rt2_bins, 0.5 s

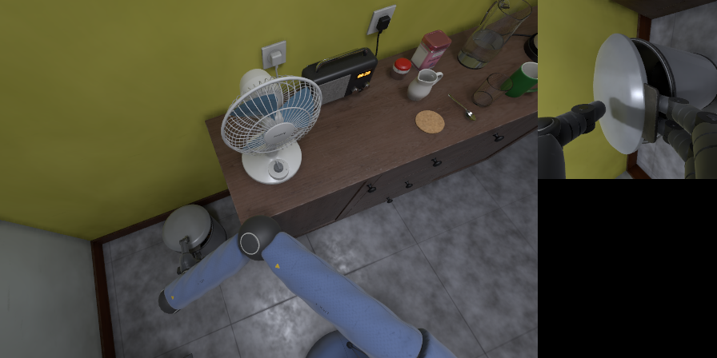R 971 -296 433, 53 -55 -65, -46 45 -76, 56, tips 0 -40 176, 15 38 178, -15 39 178. Camera 514 -309 1615, 20 -34 -92, -91 -40 -5

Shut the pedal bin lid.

0 121 133 93 126 123 125 161 128 128 128 128 128 128 128 128 128
